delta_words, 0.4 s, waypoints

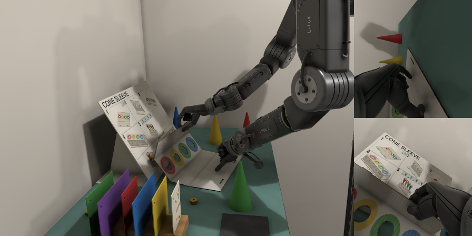R 4 324 1061, -50 86 -3, -82 -46 34, 0, tips 12 35 103, 20 47 103, 5 45 104, -9 36 47, -19 35 42. L 122 431 970, -65 73 22, -32 1 -95, 43, tips 11 -1 99, 13 -78 100, 5 -36 62, -8 -34 55, -18 -33 50. Base. Camera 440, -1 26 97, 100 5 0

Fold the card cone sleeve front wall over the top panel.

R right 66 up 37 near 30 tipaway 6 cw 1 tipleft 16t499514494i499497498m499486491r500500500l500500500 L right 1 down 8 near 1 tipaway 0 close 3t516498499i505503501m500500500r500500500l500500500 B500500500
